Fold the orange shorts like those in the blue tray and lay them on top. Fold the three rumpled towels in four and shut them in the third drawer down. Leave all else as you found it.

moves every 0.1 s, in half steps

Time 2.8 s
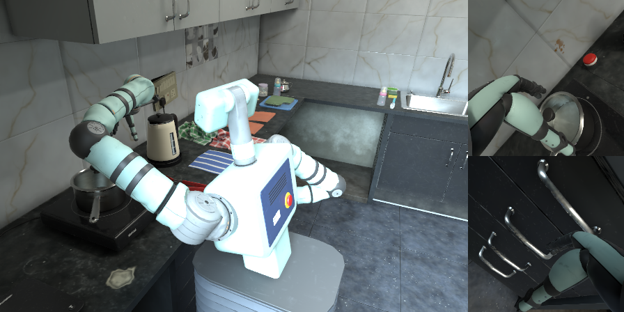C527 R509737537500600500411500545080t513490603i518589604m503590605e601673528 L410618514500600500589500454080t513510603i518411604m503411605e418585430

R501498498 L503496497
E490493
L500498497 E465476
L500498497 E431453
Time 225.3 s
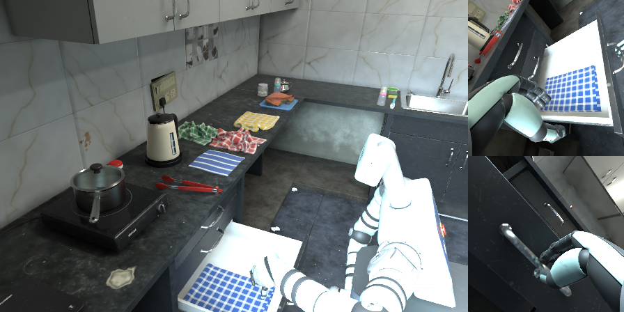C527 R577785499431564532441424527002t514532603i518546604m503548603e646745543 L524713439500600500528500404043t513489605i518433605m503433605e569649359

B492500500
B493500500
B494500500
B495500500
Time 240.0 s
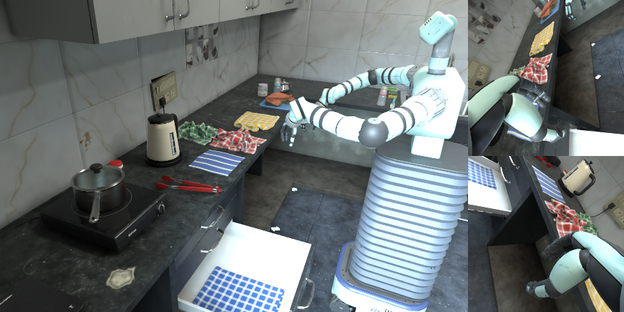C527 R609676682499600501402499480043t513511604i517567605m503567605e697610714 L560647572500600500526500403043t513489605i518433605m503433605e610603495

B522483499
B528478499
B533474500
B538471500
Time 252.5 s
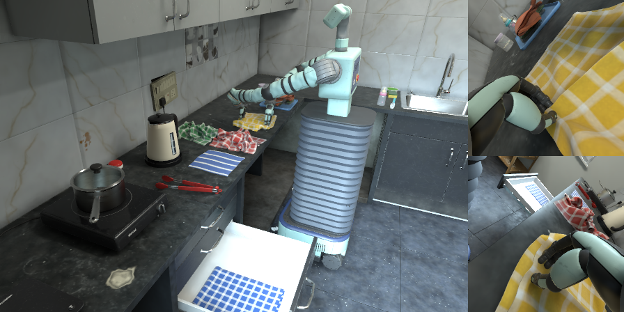C527 R562693745500600500459500409017t513524604i518554605m503556605e618626815 L520694764500600501459501409003t514465601i517451603m504448603e553628691

Rt501513496i500492497m500496498 Lt500493497i500506498
Rt501513496i500492498 Lt500495499i500504499m500502501
Rt502515495i499490497m500495499 Lt500494498i500505499m500502500
R502502499t502515494i499490497m500495499 Lt500495498
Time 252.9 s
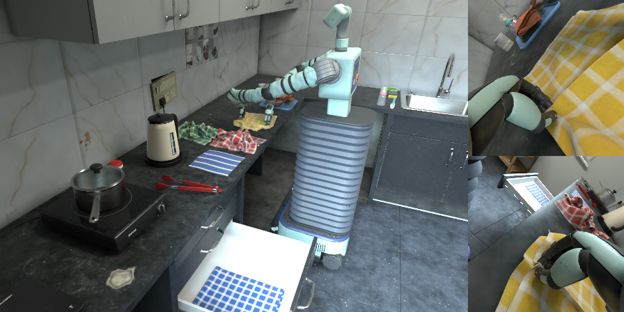C527 R561694744500600500459500409001t513536601i517547603m503552603e618627815 L520694764500600501459501409002t514465602i517451604m503449603e553628691

Rt501512495 Lt500496499m500502500
R503504501t501509497i500493498 Lt500497499i500504499
Lt500492497i500507498m500503500
Rt501508497m500497500 Lt501489496i500509497m500504500
Rt502511495i500491496m500495499 Lt502481491i500514494m500507498
Lt502480490i499515494
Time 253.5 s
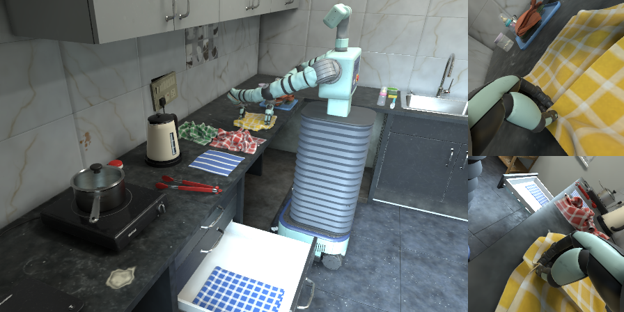C527 R562694744500600500459500409000t513537602i518547604m503549604e618627815 L520693764500600501459501409001t515465602i519452604m503451603e553628691

Rt503518491i499486494m501493498 Lt502479489i499516493m500507497
Rt503520489i499485493m501493497 L502504495t502478489m501507498
Li498516493
R501504502i500484493m500492497 L503506496t500477488m500506498
Rt503520489 Li492513494m500506498
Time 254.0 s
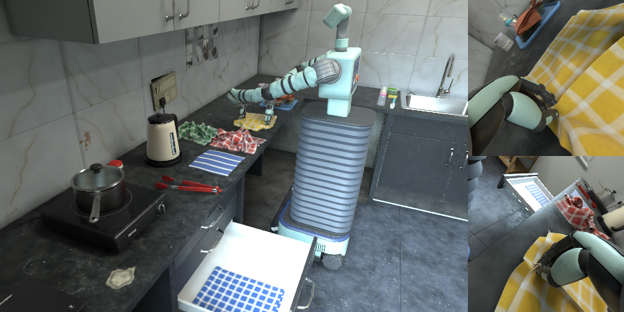C527 R562694744500600500459500409000t513537601i517547604m503549604e618627815 L520693764500600500459500409000t517465602i525455604m504453603e553628691

hold
Rt504521489 Li493515493
L501504497t502477488i496517492
Rm501492497 Lm500506497
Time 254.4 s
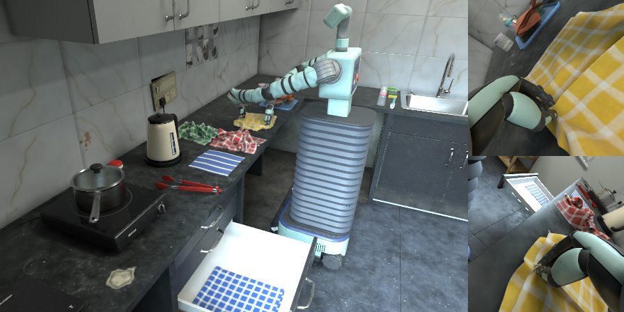C527 R562693744500600500459500409000t512537602i515546604m503549604e618627815 L520693763500600500459500409000t515464602i521453604m504454603e553628691

R501504502 Lm500507497
Li497518492
Ri501483492
Lt503477488
Rt504522488 Li497518491
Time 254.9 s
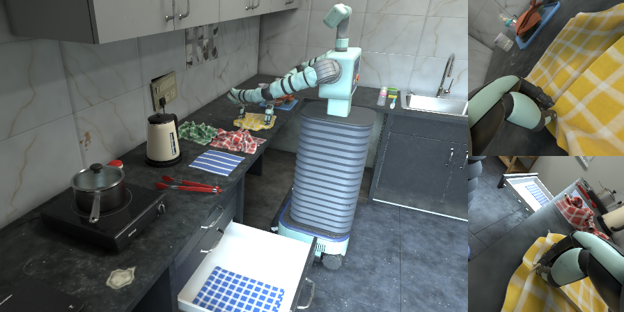C527 R561693745500600500459500409000t513537602i517546604m503549604e618627815 L520693764500600500459500409000t514464602i519453605m503454603e553628690

Rm501491496
hold
hold
R502494499 L501494497
R502482499 L501484497
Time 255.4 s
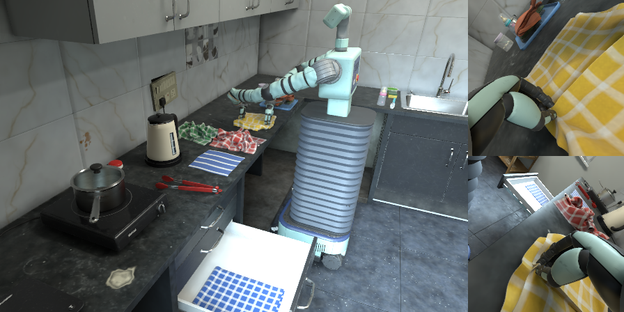C527 R561693745500600500459500409000t514537602i518546604m504549604e618626815 L520693763500600500459500409000t513464602i519453605m503453604e552628690

R502474499 L502476499
R504472498 L503472496
R505472497 L505470496t503477487
R503472496 L505472496m501507497
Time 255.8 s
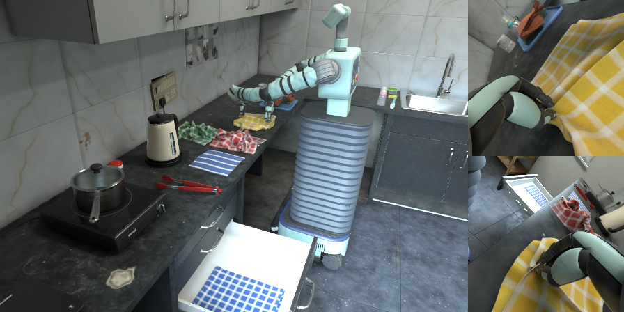C527 R562688745500600500459500409000t514538602i518545604m503548604e618623817 L520688763500600500460500409000t513463602i519453605m503455603e550628686

R501474497 L504474498
R502474499 L502472499
R502472499 L501472497
R502474499 L504474498i497519491
